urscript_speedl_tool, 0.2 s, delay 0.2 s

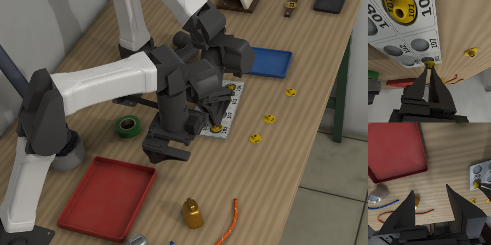R -169 976 896, -4 100 3, 38 -1 92, 75. L -48 1050 1030, -21 84 -49, 76 -17 -62, 10. Camera 1083, -8 71 70, 99 12 0

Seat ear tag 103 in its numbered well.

speedl(in_tool([0.000, 0.000, 0.000, 0.00, 0.00, 0.00]), a=5) # right
rq_move(0) # right
speedl(in_tool([0.015, -0.021, 0.013, 0.10, 0.03, -0.06]), a=5) # left
rq_move(255) # left
